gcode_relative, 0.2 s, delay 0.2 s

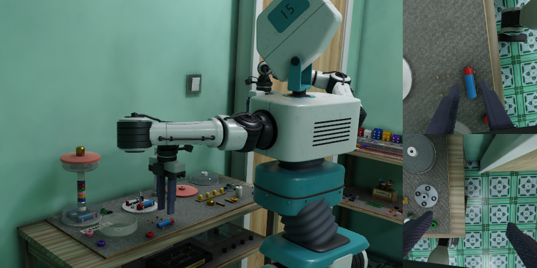R 490 -260 246, 0 0 -100, 0 -100 0, 128. L 311 325 70, 0 0 -100, -99 -16 0, 36. Base. Camera -855 1059 621, 78 -58 -21, -59 -81 3

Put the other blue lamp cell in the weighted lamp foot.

T2 G91 G1 X0.0 Y-0.2 Z-19.0
